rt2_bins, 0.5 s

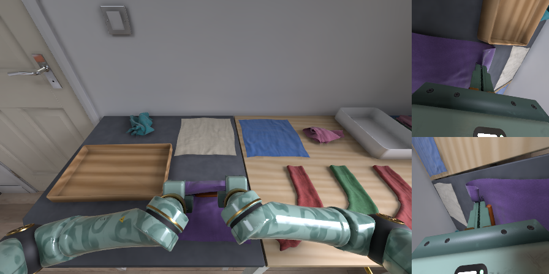R 458 -76 42, 67 -1 -74, -74 -1 -67, 2. L 446 75 37, 66 -1 -75, 75 0 66, 2. Base. Head 0 42. Camera 192 0 501, 74 0 -67, 0 -100 0

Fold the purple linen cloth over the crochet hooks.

0 118 128 122 128 119 128 244 119 128 123 130 118 128 254 128 128 128 128 128
